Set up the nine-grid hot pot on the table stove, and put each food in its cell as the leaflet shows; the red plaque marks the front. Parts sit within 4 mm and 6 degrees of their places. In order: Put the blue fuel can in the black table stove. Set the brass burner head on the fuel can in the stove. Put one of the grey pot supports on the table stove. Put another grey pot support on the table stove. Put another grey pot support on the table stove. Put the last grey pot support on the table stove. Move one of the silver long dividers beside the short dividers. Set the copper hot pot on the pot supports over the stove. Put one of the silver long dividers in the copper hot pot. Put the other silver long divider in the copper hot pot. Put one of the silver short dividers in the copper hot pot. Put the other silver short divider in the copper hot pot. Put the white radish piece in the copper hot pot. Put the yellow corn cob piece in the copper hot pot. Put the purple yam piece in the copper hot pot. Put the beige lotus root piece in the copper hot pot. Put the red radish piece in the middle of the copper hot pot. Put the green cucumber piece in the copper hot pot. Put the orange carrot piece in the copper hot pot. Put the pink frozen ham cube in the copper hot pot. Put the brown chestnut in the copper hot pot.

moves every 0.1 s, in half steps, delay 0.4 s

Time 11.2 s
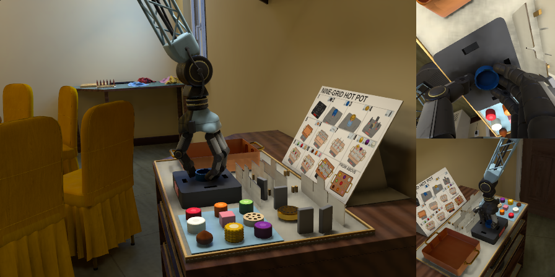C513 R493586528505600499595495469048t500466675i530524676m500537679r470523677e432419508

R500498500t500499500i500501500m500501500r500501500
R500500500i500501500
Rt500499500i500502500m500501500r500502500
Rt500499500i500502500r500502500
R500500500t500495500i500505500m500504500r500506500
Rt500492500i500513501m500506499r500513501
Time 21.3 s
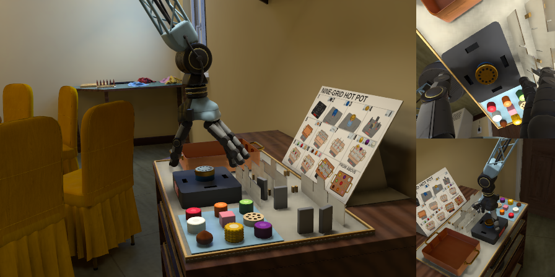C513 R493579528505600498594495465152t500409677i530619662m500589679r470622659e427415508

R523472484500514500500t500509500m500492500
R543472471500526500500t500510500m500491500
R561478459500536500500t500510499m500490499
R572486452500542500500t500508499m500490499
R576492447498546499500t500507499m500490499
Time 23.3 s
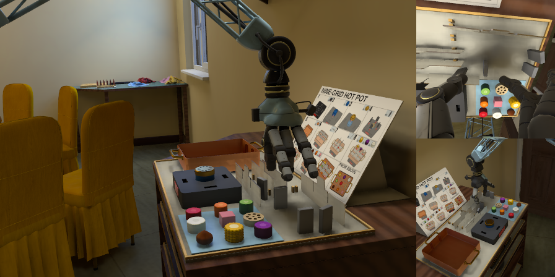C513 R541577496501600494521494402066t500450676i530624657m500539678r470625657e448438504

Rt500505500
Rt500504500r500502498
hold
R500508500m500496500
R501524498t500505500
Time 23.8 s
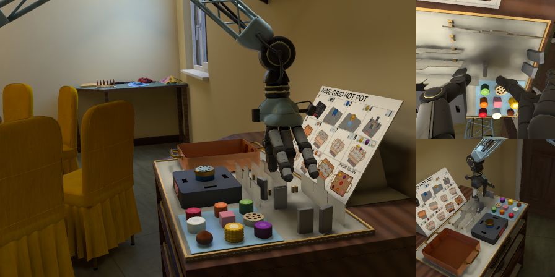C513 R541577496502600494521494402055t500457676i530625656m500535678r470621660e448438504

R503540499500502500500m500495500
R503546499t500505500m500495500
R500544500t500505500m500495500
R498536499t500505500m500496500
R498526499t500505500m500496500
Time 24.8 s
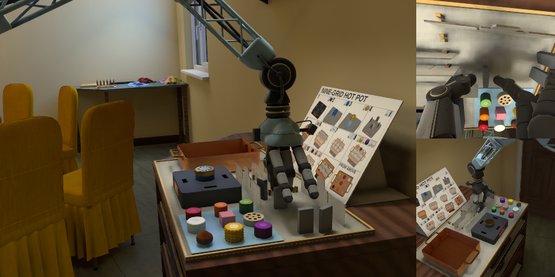C513 R541589495501600494520494402032t500470676i530625656m500525678r470622659e452445505

R500502500t500505500m500496500
Rt500505500m500496500
Rt500505500m500496500
Rt500505500m500496500r500502498
Rt500505500m500496500
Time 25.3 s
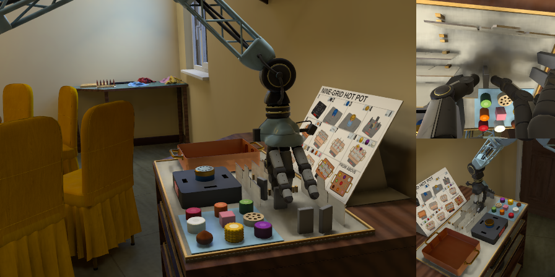C513 R541590495502600494520494402020t500477676i530625656m500520678r470622659e452445505

Rt500505500m500495500
Rt500505500m500499500
Rt500502499i500499501m500495498
R500498500t500507496i500496504m500487494r500499500
Rt500512494i500492507m500479490r500496503
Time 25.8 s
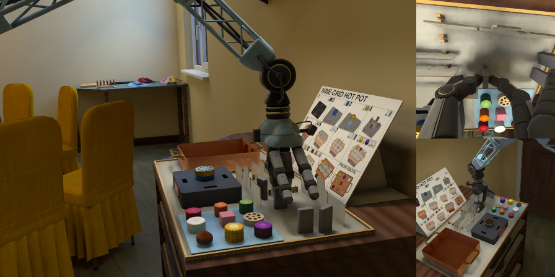C513 R541590495502600494520494402009t500482676i530625656m500515678r470621660e452446505

Rt500513494i500492507m500479490r500493505
Ri500492506r500495504
Ri500492506r500497502
Ri500492506r500499501
R500500500i500492505
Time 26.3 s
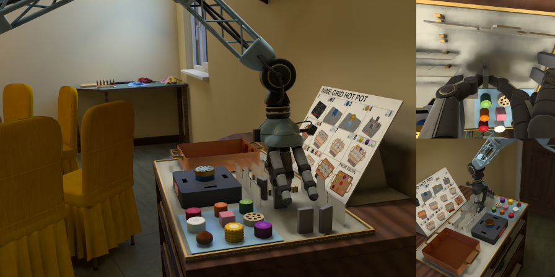C513 R541590495501600494520494402006t500484675i530618663m500514677r470611668e452446505

Ri500495503r500497502
Rr500498501
Ri500495502
Ri500495503r500499501
Ri500494503r500496502
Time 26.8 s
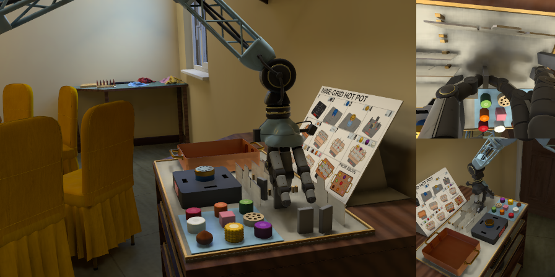C513 R541590495501600494520494402006t500484675i530606671m500514677r470608670e452446505

R500496500i500494503r500497502
R500484500
R497464501i500497501r500498501
R491440503i500497501r500500499
R481424507
R461420512r500498501
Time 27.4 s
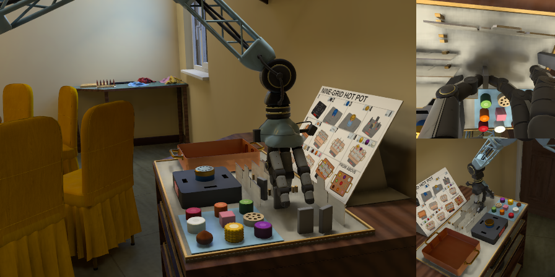C513 R542589495501600494520494402006t500484675i530598675m500514677r470604672e452445505

R437428519r500494503
R418448527
R405470531
R401488533r500496501
R400498532
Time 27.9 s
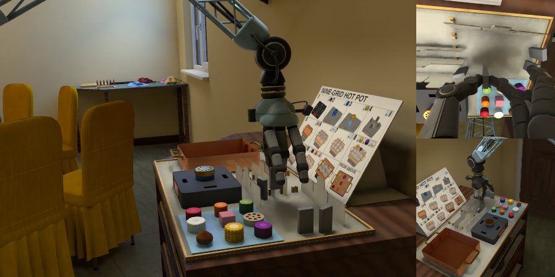C513 R536573497502600494520494402006t500484675i530595676m500514677r470602673e442430506

R401504533
R407510532e459468511
R426518525e473480509
R449524516e487494508
R474528507e503508509
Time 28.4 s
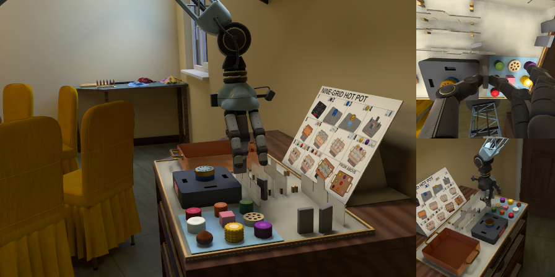C513 R512568505502600494520494402006t500484675i530595676m500514677r470595676e427416511

R491526503
R500514500
hold
R500498500
hold
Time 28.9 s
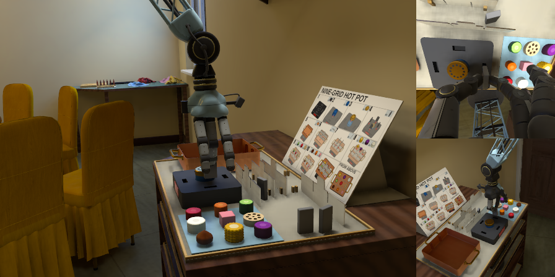C513 R497574510502600494520494402006t500484675i530595676m500514677r470595676e424415513

hold
R503506499497502501500
R503514499
R502522501497502501500
R500522500
R500524500
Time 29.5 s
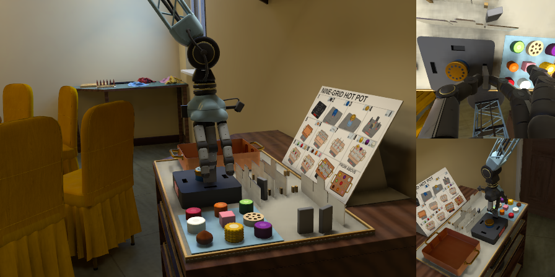C513 R498575510501600494520494402006t500484675i530595676m500514677r470595676e425416514

R500522500
R500514500
R500504500
R500500500
hold
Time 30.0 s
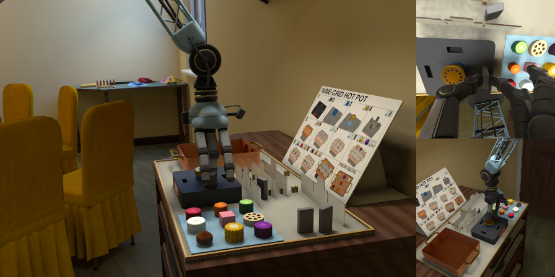C513 R498582510501600492519492402006t500484675i530595676m500514677r470595676e428420516

hold
hold
Rt500510496m500484493
R500498500t500503499m500495498
Rt500499500m500501500
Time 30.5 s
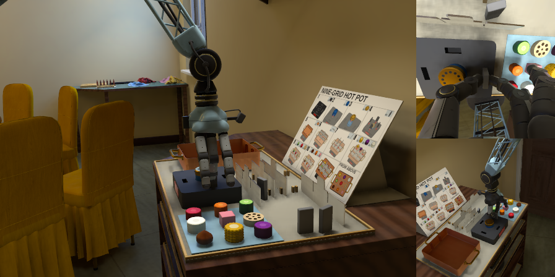C513 R498582510501600492519492402006t500484675i530595676m500514677r470595676e428421516

hold
R500500500t500499500
Rm500500499
Rt500497500i500502499m500503500r500502499
Rt500492500i500511494m500508500r500511495
Rt500492500i500519489m500508500r500516491
Ri500520488r500517490
R500498500t500498500i500517488m500501500r500515490
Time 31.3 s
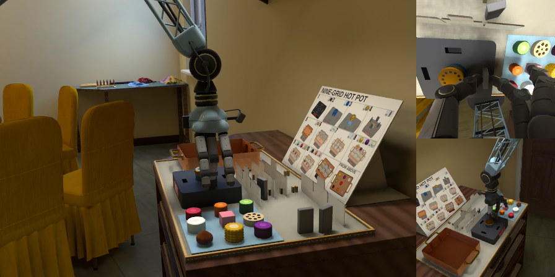C513 R498582510501600492519492402012t500482676i530595676m500517677r470595676e428420516

R500484500t500496500i500511492m500503500r500511492
R501466498t500493500i500507494m500506500r500509493
R513452484t500491500m500509500r500507495
R530448469t500493500
R555462445i500504496
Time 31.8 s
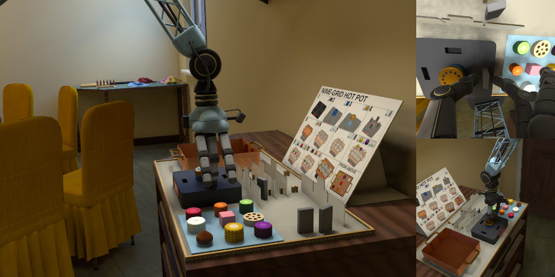C513 R498582510501600492519492402026t500474676i530619662m500524677r470616664e428420516

R573482428i500505496
R584500416t500499500
R585510415502498501500
R584512416i500501499
R584514416
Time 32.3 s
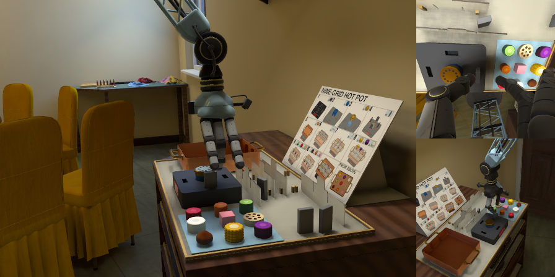C513 R508571500501600492519492402044t500465676i530622660m500533677r470625657e429417509

R584514416501500498500
R583514418
R583512418
R578512422501500498500
R563510436
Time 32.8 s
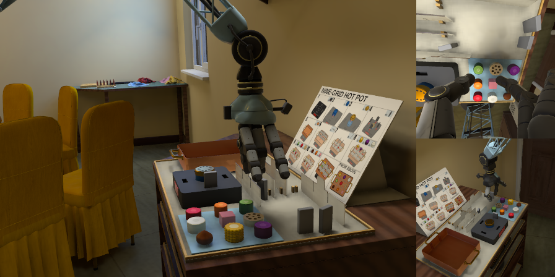C513 R530574479500600493520493402045t500465676i530625657m500533678r470624657e444428496

R545506453
R525502476
R508502491501498498500
hold
hold
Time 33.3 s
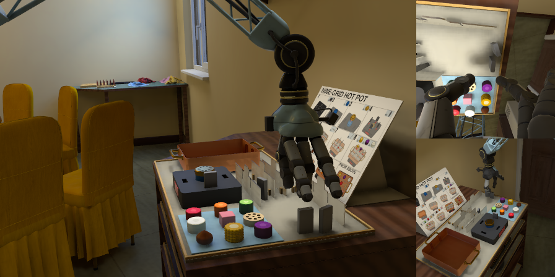C513 R546577462500600494520494402045t500465676i530625657m500533678r470624657e456440485

R501498503
hold
hold
hold
R500516500500502500500t500503500m500498500
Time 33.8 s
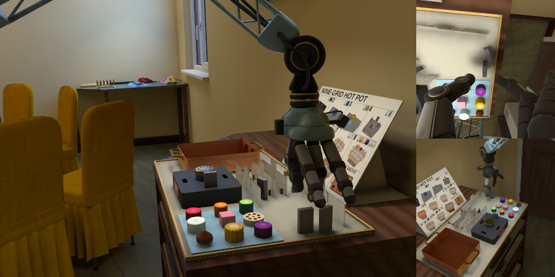C513 R548577460501600494521494402045t500465676i530625657m500533678r470624657e456440483

R500532500500504500500t500505500m500496500
R501544498500504500500
R503542499t500505500m500496500
R500540500t500505500m500496500
R500532500t500505500
R498518499t500505500m500496500
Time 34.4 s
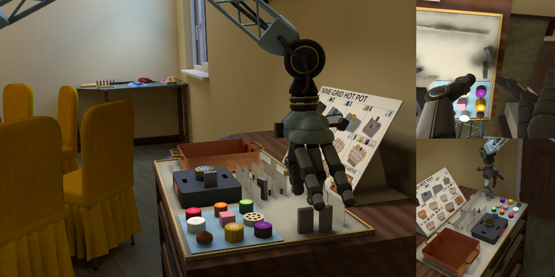C513 R549583460501600494519494402038t500468676i530625657m500530677r470624657e458444484

R498506499t500504500
Rt500504500m500496500
Rt500504500
Rt500504500m500496500
R500500500t500504500
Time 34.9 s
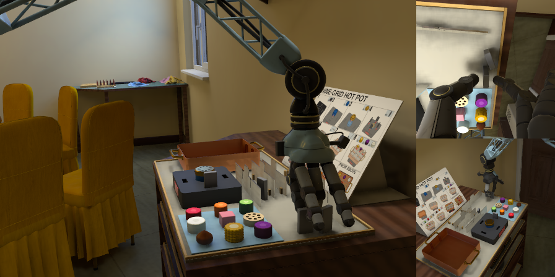C513 R549589460501600494519494402027t500475676i530625657m500525677r470624657e460448483

R500502500t500504500m500497500
Rt500504500m500497500
Rt500504500m500497500
Rt500504500m500496500
Rt500504500
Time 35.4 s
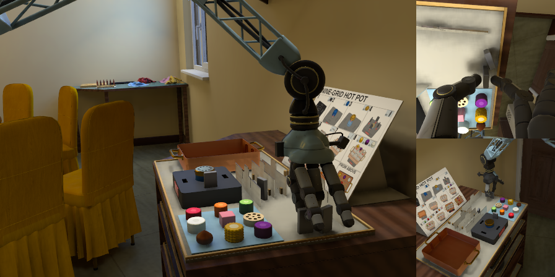C513 R549589460501600494519494402017t500480676i530625657m500520677r470624657e460448483

Rt500499500m500501500
R500498500t500504498i500498502m500494497r500499501
Rt500509496i500494505m500485494r500495504
R500498500t500514494i500493506m500479491r500492507
Ri500492506m500481492r500493506
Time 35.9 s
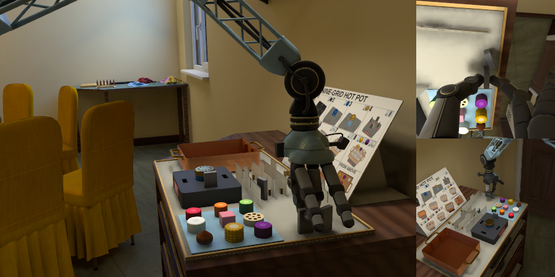C513 R549590460501600494519494402010t500484676i530625657m500517678r470624657e460448483

Ri500492506r500492506
Ri500492506r500491506
Ri500492505r500493505
Ri500492505r500492505
R500500500i500492505r500492505
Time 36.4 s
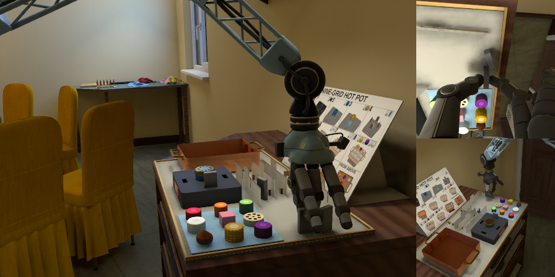C513 R549590460501600494519494402006t500485675i530614666m500515677r470614666e460448483

Ri500492505r500495503
Ri500493504r500496502
hold
Rr500497501
Rr500497501
